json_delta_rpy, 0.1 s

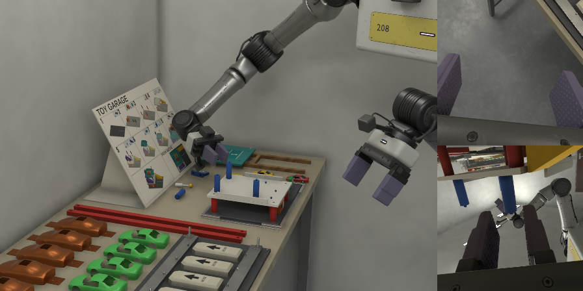R 292 -431 110, 8 95 -29, -100 8 -3, 28. L 465 197 262, 54 -19 -82, -34 -94 0, 94. Base. Camera 1451 893 724, -62 -72 -31, -76 65 2

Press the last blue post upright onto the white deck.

{"right": {"position": {"x": 5.0, "y": -2.2, "z": -2.8}, "rotation": {"roll": -4.6, "pitch": -1.5, "yaw": 6.4}}}
